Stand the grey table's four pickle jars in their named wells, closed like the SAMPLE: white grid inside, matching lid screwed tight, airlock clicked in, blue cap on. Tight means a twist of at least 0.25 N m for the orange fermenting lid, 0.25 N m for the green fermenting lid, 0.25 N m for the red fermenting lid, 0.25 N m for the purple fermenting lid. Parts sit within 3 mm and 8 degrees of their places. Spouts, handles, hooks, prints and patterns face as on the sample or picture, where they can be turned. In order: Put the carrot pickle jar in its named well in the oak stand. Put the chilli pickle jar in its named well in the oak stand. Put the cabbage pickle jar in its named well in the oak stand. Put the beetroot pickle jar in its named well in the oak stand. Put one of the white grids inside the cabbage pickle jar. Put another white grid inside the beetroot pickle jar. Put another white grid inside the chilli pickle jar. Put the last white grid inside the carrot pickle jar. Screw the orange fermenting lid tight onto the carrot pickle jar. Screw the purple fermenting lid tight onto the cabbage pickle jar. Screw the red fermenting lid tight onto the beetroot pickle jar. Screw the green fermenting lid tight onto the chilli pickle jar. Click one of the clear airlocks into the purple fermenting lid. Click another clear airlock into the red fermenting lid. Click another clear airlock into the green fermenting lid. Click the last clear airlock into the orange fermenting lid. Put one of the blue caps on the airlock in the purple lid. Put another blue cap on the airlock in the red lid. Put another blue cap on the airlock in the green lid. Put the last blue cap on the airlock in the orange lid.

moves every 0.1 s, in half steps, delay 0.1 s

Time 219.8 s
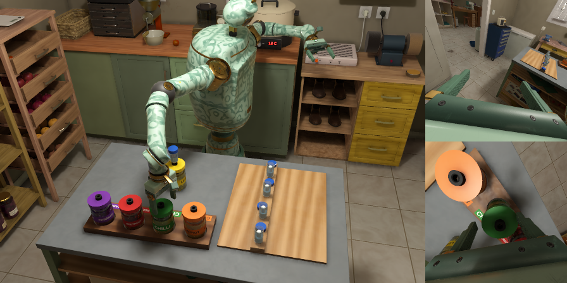C535 R453746499505600497441500419085e447672571 L638716737528534410405500470110e558701819

R606476475489496486500
R609480475489496483491
R611484474488496482500
R609490475489498483491
R612496476489498483500
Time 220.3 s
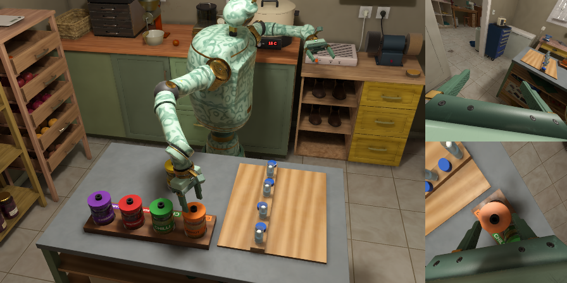C535 R481740492519597487444500417058e452673567 L638716737528534410405500470110e558701819

R609502475489498483494
R608512474489496483500
R605522476490496485500
R603532478489496483500
R603540478488496482500
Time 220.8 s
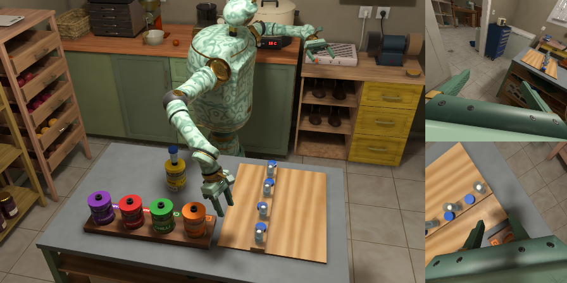C535 R512744485534592479446500416052e462682561 L638716737528534410405500470110e558701819

R593542478489498483500
R583540481490498485500
R561528486491498489500
R536516491494498492500
R516506495
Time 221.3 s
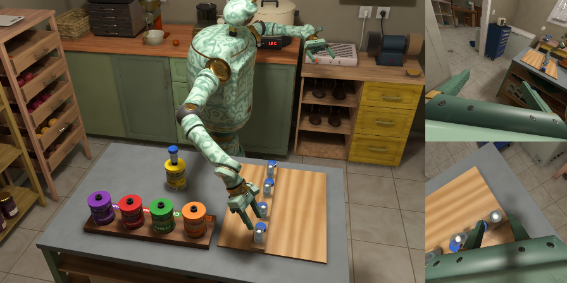C535 R531752481545585473448500415052e471691558 L638716737528534410405500470110e558701819

hold
R500500500
hold
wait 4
R502510499
R506520498
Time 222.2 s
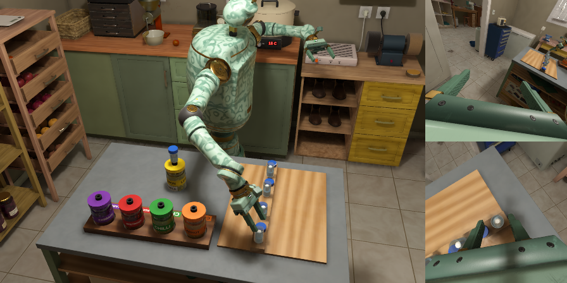C535 R532753481545585472448500415052e472692558 L638716737528534410405500470110e558701819

R509536495500500497500
R509546492
R506548495
R502542499
R500528500
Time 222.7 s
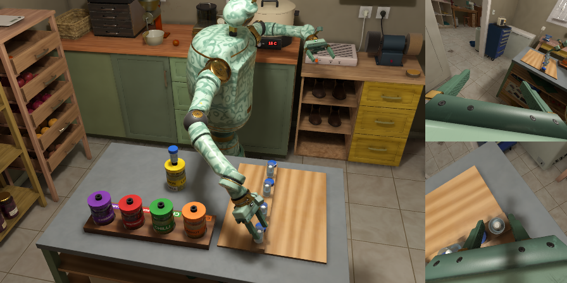C535 R534764479547584472448501415052e478698557 L638716737528534410405500470110e558701819

R498518501
hold
hold
hold
R500500500500500500460
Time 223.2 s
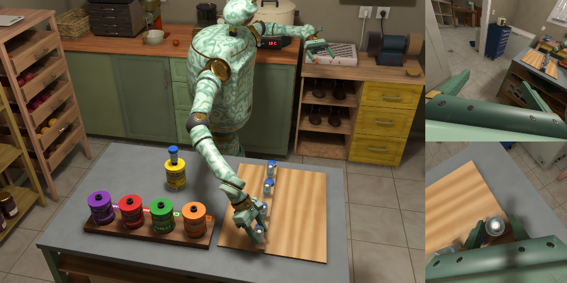C535 R534766479546584472448501415052e478699557 L638716737528534410405500470110e558701819

R500500500500500500460
R500500500500500500466
hold
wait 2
R500492500
R500484500
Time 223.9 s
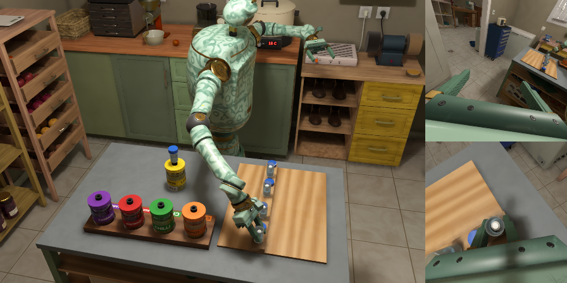C535 R534765479546584472448501415030e478699557 L638716737528534410405500470110e558701819

R500474500
R496468501
R478458505500504500500
R456450510500508500500
R430444516500512500500
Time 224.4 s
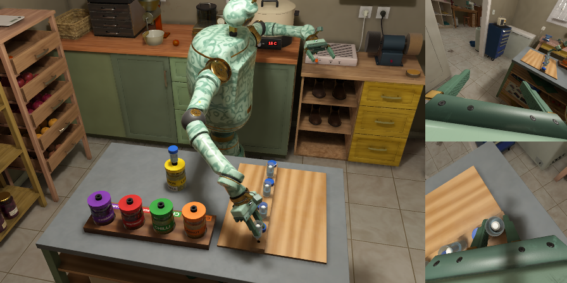C535 R528755481545584470444500417030e471692558 L638716737528534410405500470110e558701819

R416444520500516500500e425424525
R410444522500516500500e429424533
R407444522502516499500e432432540
R407444522502518499500
R407444522500518500500
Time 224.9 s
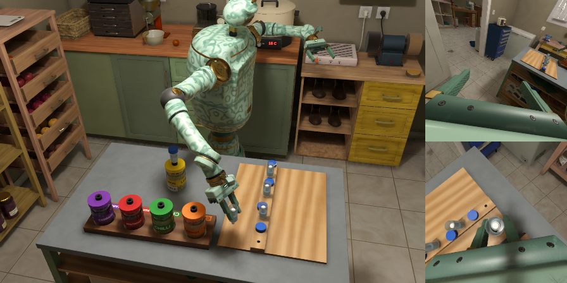C535 R507742486541584464433500426030e453673567 L638716737528534410405500470110e558701819

R404448522501516502500
R404454522501516502500
R400460523501518502500
R400466523500518500500
R395474524500518500500
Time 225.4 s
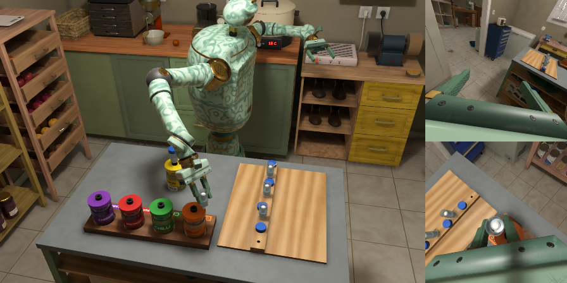C535 R478730493533584457421500439030e441660580 L638716737528534410405500470110e558701819

R395482524501518502500e460488549
R394488525501518502500
R394494525500518500500
R392496526500518500500
R392498526501516502500
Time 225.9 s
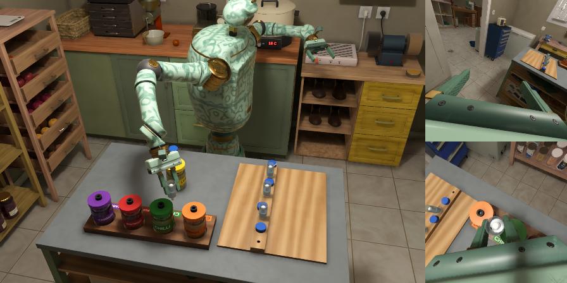C535 R453729499527584453413500451030e431659593 L638716737528534410405500470110e558701819

R394500525501516502500
R394500525500518500500
R394500525500518500500
R394500525501518502500
R392502526501518502500
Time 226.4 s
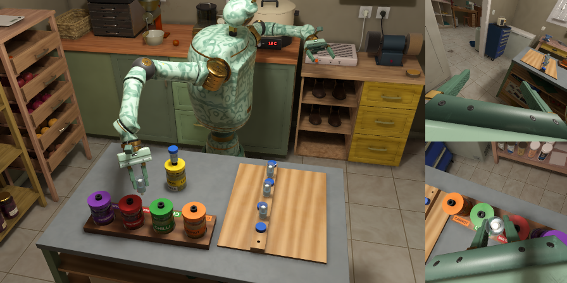C535 R422729506518585450406500467030e424662602 L638716737528534410405500470110e558701819

R392502526501518502500
R392502526498516501500
R395502526498518501500
R401504524501518502500
R411504521501516502500
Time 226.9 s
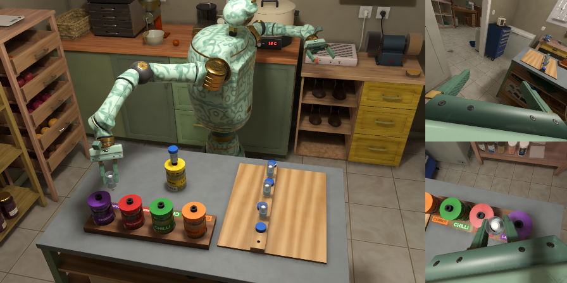C535 R397730513511585448402500480030e421669605 L638716737528534410405500470110e558701819

R435502515500510500500
R458502509500506500500
R481500505
R496500501
hold
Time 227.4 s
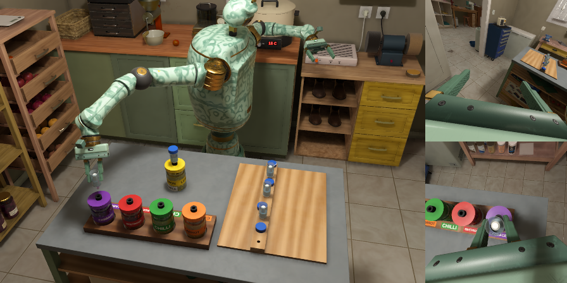C535 R387731515508585448401500485030e420673604 L638716737528534410405500470110e558701819

hold
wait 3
R500502490
R500508482
R501514476499500498500
R501516479e506530479
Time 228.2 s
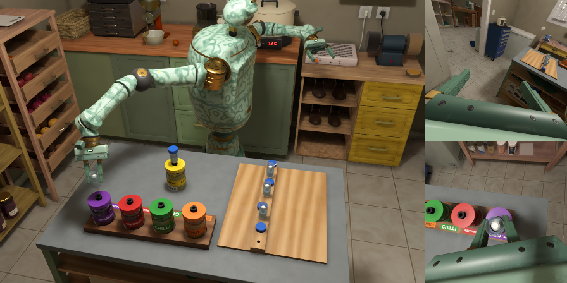C535 R387732512508585448401500485030e422676601 L638716737528534410405500470110e558701819

R501516486e503528487
R499516496e499520496
R500518500
R502520499
R500524497
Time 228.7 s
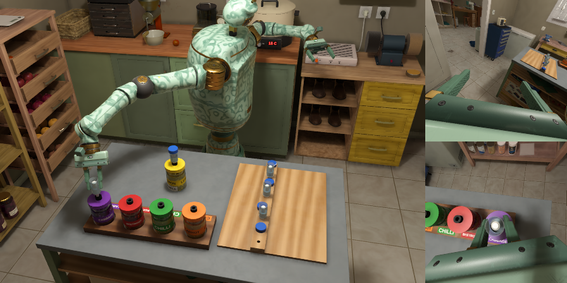C535 R387737510509584447401501485030e422681599 L638716738528534410405500470110e558701819

R499530493
R499528493
R499528493
R498530491
hold
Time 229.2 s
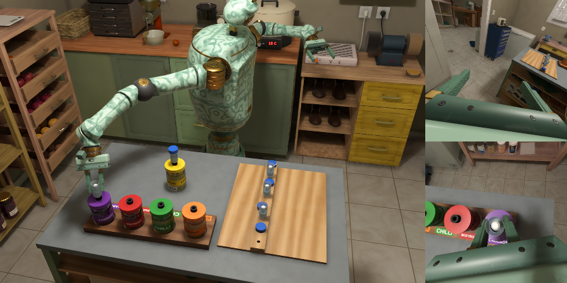C535 R387739510509584447401501486030e422684597 L639717738528534410405499470110e558701819

hold
R498522494
R499512496500500500500
R499504498
R498496501498502501500
R498494501
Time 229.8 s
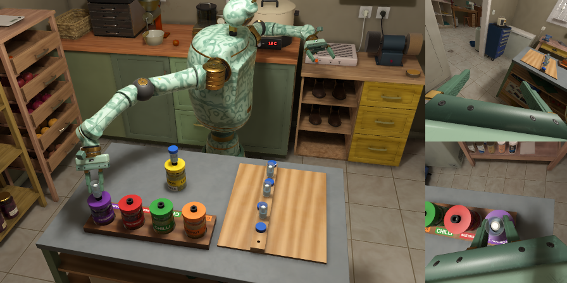C535 R387739510509584447401502486030e421682599 L638716737528534410405500470110e558701819

hold
hold
R500498500
R499502498498500501522
hold
hold
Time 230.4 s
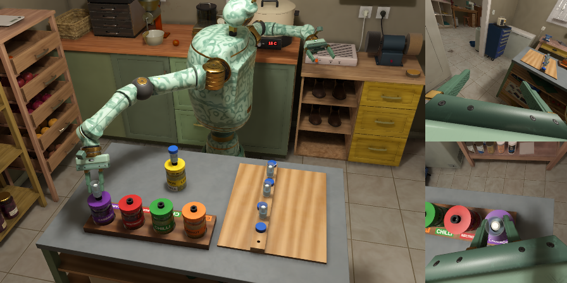C535 R387740510508584446401501487052e421682599 L638716737528534410405500470110e558701819

R500502500
R498498501
R498486501
R500472500
R501458502
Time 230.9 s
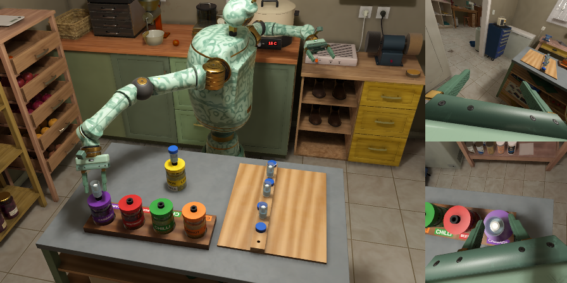C535 R387738510508584446401501487052e421681600 L638716737528534410405500470110e558701819

R506448501500498500500
R523442499503490500500
R544442500506482501500
R567446500507472502500
R582452500508466504500
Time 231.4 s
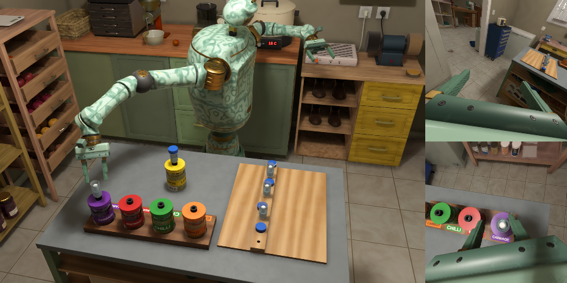C535 R393724510512585449403500478052e422671601 L638716737528534410405500470110e558701819

R592460502508464504500
R597468501508466504500
R594478501508466504500
R588486500507464505500
R584492501505464506500
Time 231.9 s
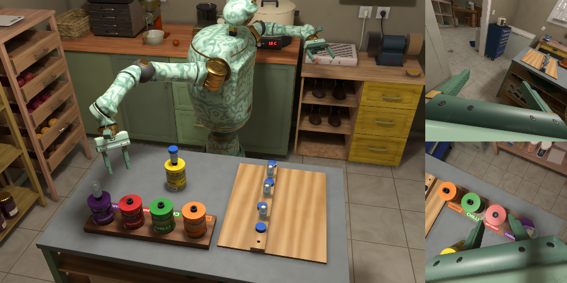C535 R417715510522589461414498448052e424663601 L638716737528534410405500470110e558701819

R585494500505464506500
R589498502506462508500
R594500501506464508500
R597502501506464508500
R597502501505462506500
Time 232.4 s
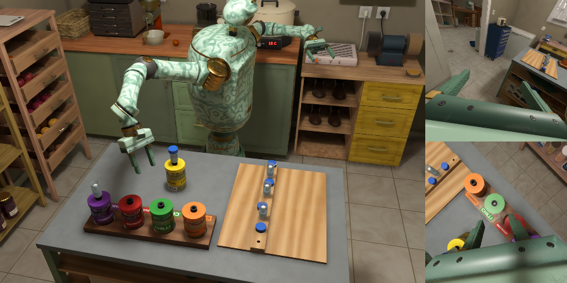C535 R441714510526593473436496423052e429658596 L638716737528534410405500470110e558701819

R597502501505462506500
R594502501506464508500
R594502501506464508500
R597500501506464508500
R597502501505464506500
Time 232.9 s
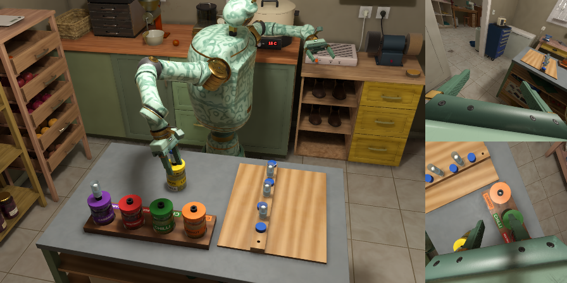C535 R468714511525596488469497405052e436656587 L638716737528534410405500470110e558701819

R594506501504464507500
R588512500505464509500
R585518500506464508500
R584526501504464507500e540530454
R581532501501464507500
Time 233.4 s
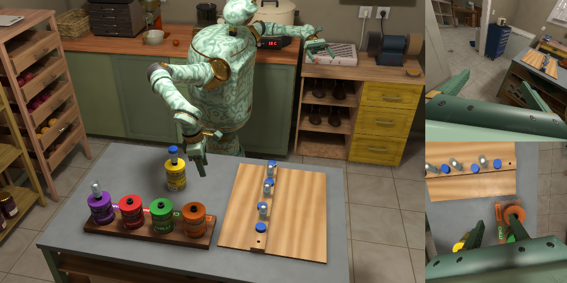C535 R490717511520598499499499400052e448660575 L638716737528534410405500470110e558701819

R580540499498464507500
R576546498496464508500
R571552499496464508500
R570556500496464508500
R571562499495464507500
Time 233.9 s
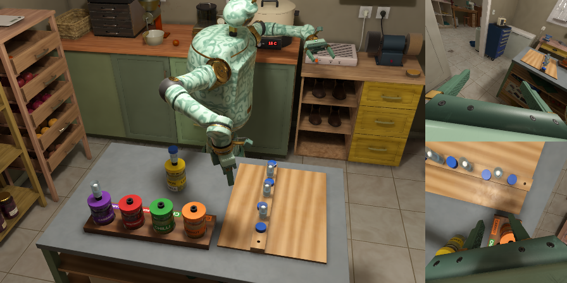C535 R510729511512599503532499405052e459672564 L638716737528534410405500470110e558701819

R570562497495464507500
R568562498496464508500
R568562498496464508500
R567560497496464508500
R564556496495466507500e570570491
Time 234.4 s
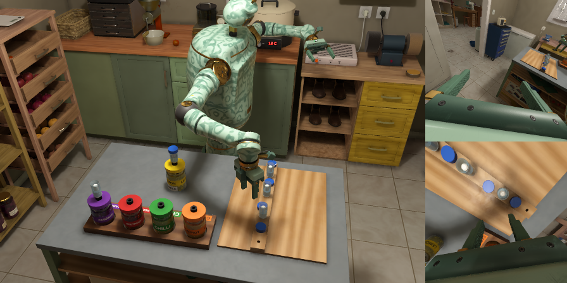C535 R529745510504600502562499421052e475695557 L638716737528534410405500470110e558701819

R550542498495474507500e554544497
R531526500495484504500
R514512501498492501500
hold
hold
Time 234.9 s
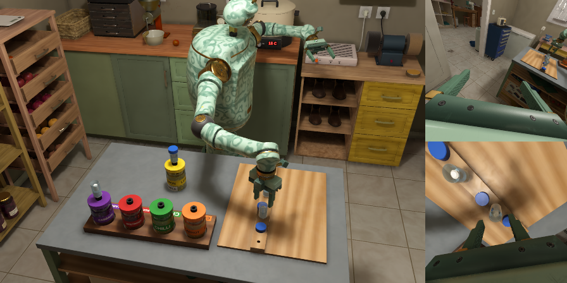C535 R538754510500600500574500433052e483702557 L638716737528534410405500470110e558701819

hold
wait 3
R500508500
R498520501
R500536503500500497500
R501546504
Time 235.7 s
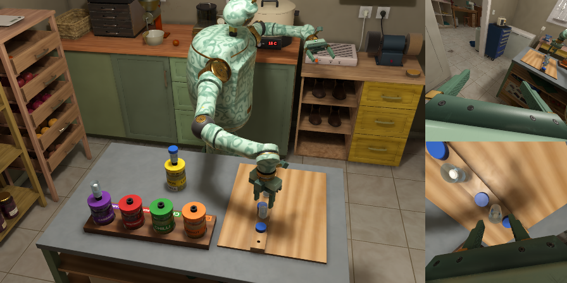C535 R538758510500600500574500433052e483703557 L638716737528534410405500470110e558701819

R501546504
R500540503500498500500
R500526500
R500516500
hold
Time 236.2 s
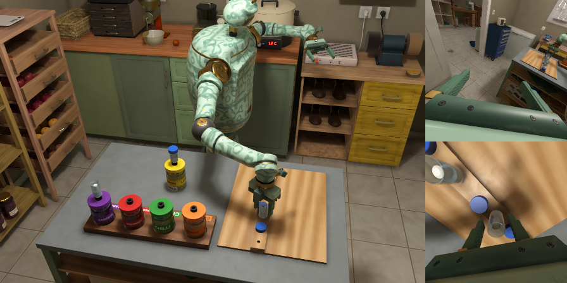C535 R539766510501600500575500434052e484706558 L638716737528534410405500470110e558701819

R498502501
hold
R500498500500500500460
R500498500500500500460
R500500500500500500460
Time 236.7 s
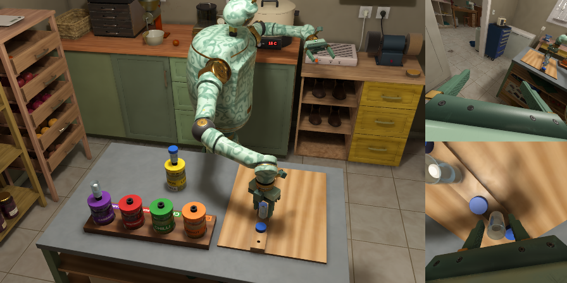C535 R539767510501600500575499434031e484706558 L638716737528534410405500470110e558701819

R500500500500500500490
R500500500500500500490
R500500500500500500490
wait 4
R500492500
R500484500
R499474498
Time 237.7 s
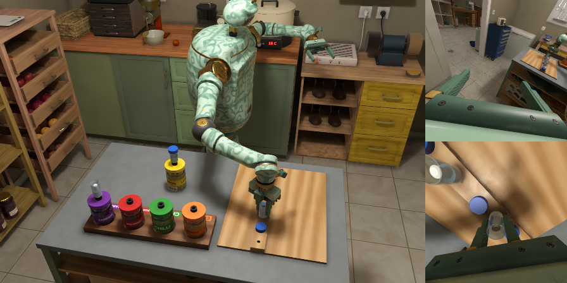C535 R539765510501600500575499434030e483706558 L638716737528534410405500470110e558701819

R494468499
R474460500
R450452499500498500500
R423450498
R408448498501496502500
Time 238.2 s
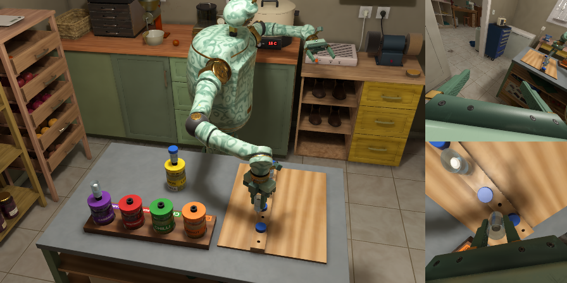C535 R529755510501600500575499434030e474695558 L638716737528534410405500470110e558701819

R399448497501496502500
R397450497503494500500
R397450497
R397452497501496502500
R394456497501496502500
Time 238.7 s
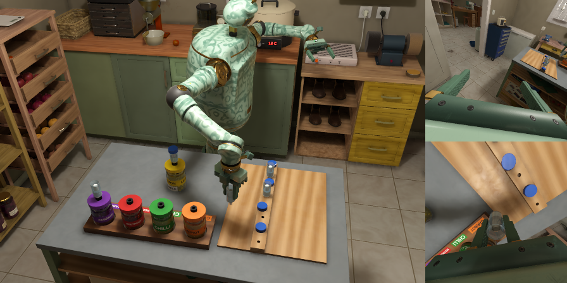C535 R503743509500600500578500437030e460669564 L638716737528534410405500470110e558701819

R392462498500496500500
R391464496500496500500e457466535
R391466496500496503500e460478533
R389472497500496503500
R389476497501496502500
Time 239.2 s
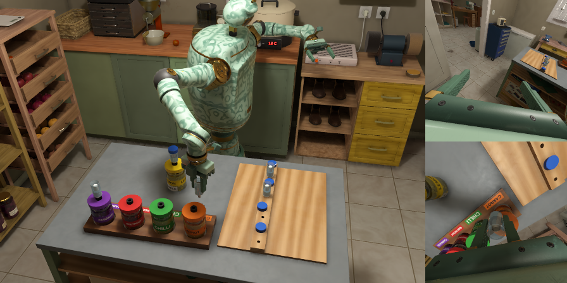C535 R474734508500600500580500440030e449660574 L638716737528534410405500470110e558701819

R388478496501494502500
R388482496
R389488497500496500500
R388490496498496501500
R388494496500496503500e474538509
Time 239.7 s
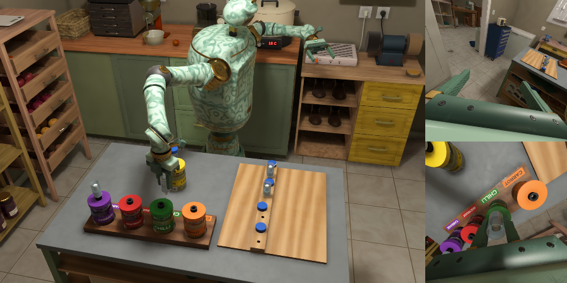C535 R445730508501600500583499444030e442661579 L638716737528534410405500470110e558701819

R388498496500496503500e477548501
R394502497501496502500e488554492
R404502496500496503500e499552486
R431504497e503544485
R455502498
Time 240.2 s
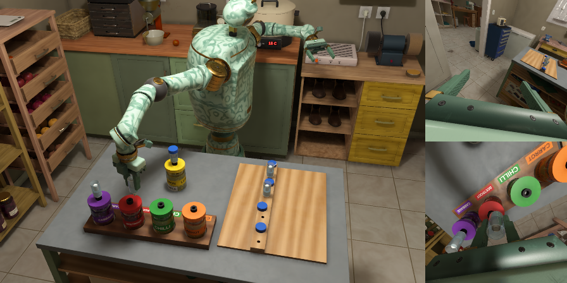C535 R419731507500600499585500447030e439674577 L638716737528534410405500470110e558701819

R480500498
R494500499500500500500
hold
hold
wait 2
R502498499
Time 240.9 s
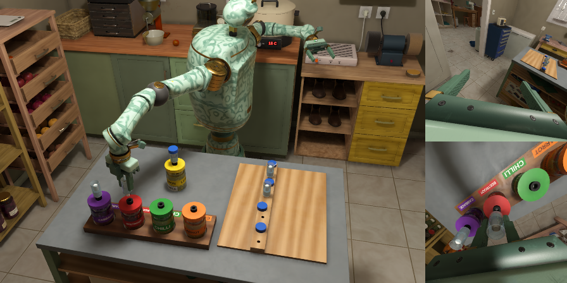C535 R416731507500600499585500447030e440676576 L638716737528534410405500470110e558701819

hold
hold
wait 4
R500508500502498499500
R500518500500498497500
R500522500
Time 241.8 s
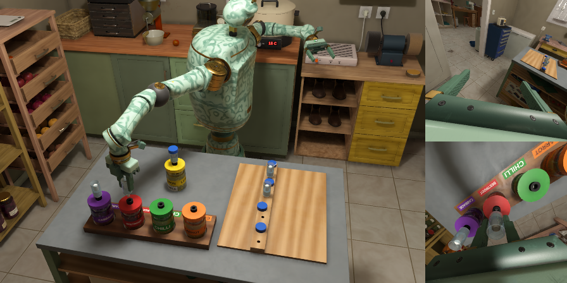C535 R417733507501600500585499448030e441677575 L638716737528534410405500470110e558701819

R498520501
R500520500
R500520500
R500524500
R500528500
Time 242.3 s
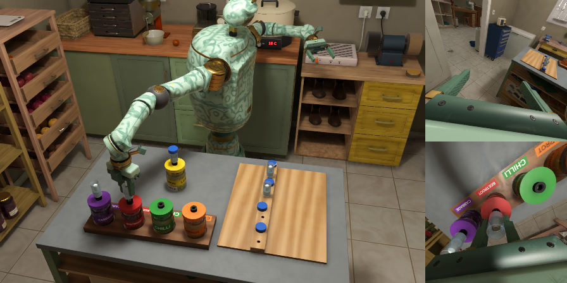C535 R417739507501600499585499448030e440680575 L638716737528534410405500470110e558701819

R500528500
R499530498
R497532497
hold
hold
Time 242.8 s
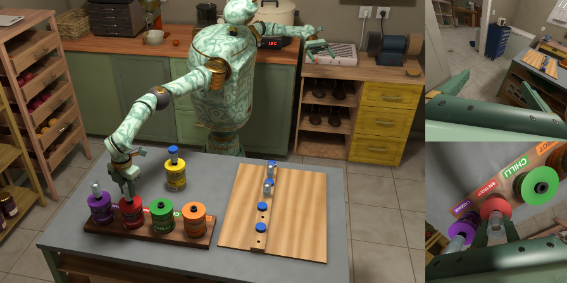C535 R417740507501600499585498447030e441681574 L639717738528534410405499470110e558701819

hold
R499524498
R500514497
R499506498
R500498500500500500500
R500496500
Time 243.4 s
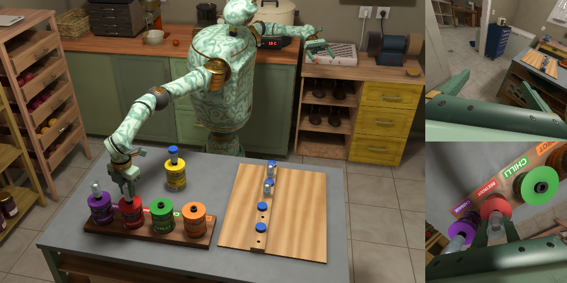C535 R417740507501600499585498448030e440680575 L638716737528534410405500470110e558701819

hold
hold
R500500500
R498504501500500500521
hold
hold
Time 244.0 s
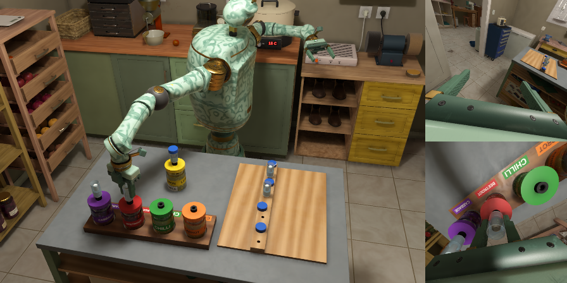C535 R417740507501600499585498448051e440680575 L638716737528534410405500470110e558701819

hold
R500498500
R500486500
R500474500
R500458500
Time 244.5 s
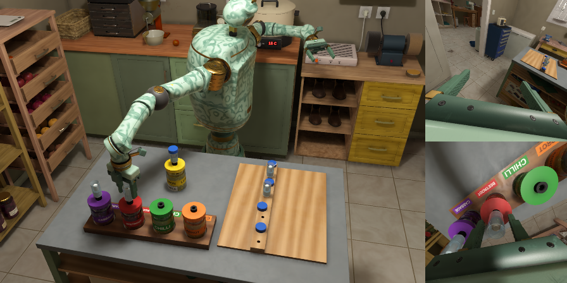C535 R417738507501600499585498448051e440679575 L638716737528534410405500470110e558701819

R504450502
R524450507500498503500
R547458513501496504500
R575478519501492502500
R596498525502486499500
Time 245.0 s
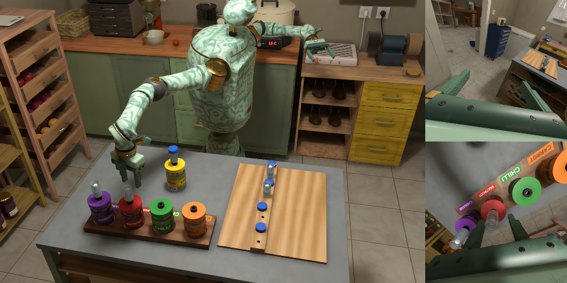C535 R428727510499600500587500451051e436670581 L638716737528534410405500470110e558701819

R607510529502486499500
R608512528502486499500
R608512528500488497500
R608512528500488497500
R608512531500488497500
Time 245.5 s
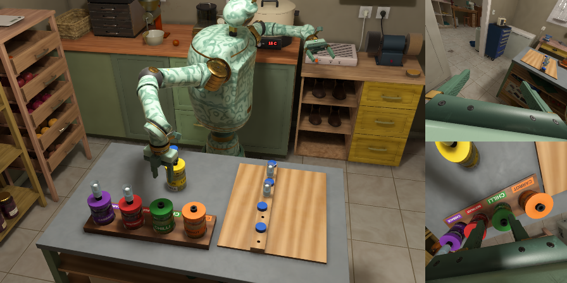C535 R454729516499600500592501461051e434664585 L638716737528534410405500470110e558701819

R609512529500488497500e511496488
R609512529502488499500e516500482
R608512528502488499500e522500477
R608512528502488499500e527506470
R608512528500488497500
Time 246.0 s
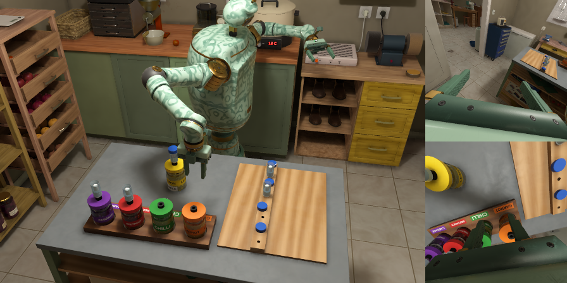C535 R482732524499600500596501471051e440663580 L638716737528534410405500470110e558701819

R605512528499488498500
R604516529500488500500
R605522528502488499500
R605528528502486499500e546542455
R601532526500488497500
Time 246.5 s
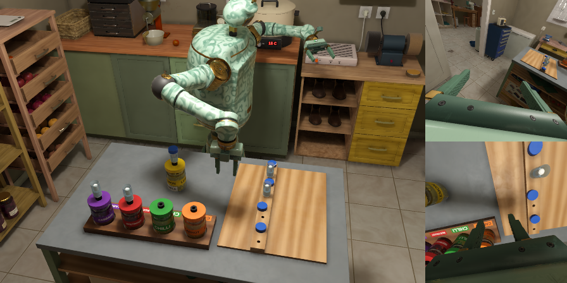C535 R510737531499600500598501482051e451669569 L638716737528534410405500470110e558701819

R598536525499488498500
R597544527500488500500
R597550527500488500500
R589550523500488497500
R577544522500490497500
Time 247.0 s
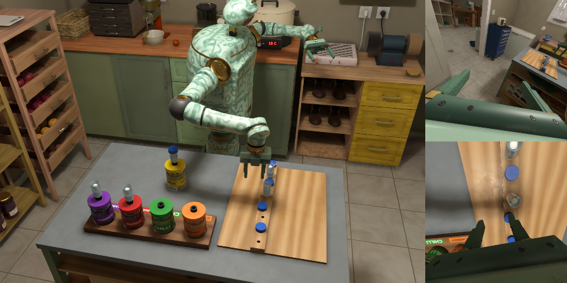C535 R538750538500600501600500494051e467686559 L638716737528534410405500470110e558701819

R558532517499492498500
R537520511
R517508504500498500500
hold
R500498500
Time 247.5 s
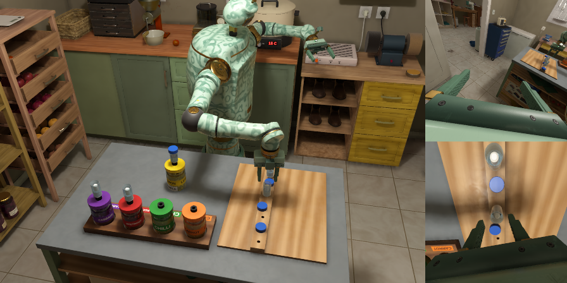C535 R545754540499600500600501497051e475694557 L638716737528534410405500470110e558701819

hold
hold
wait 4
R500508500
R500520500499500498500
R499536498
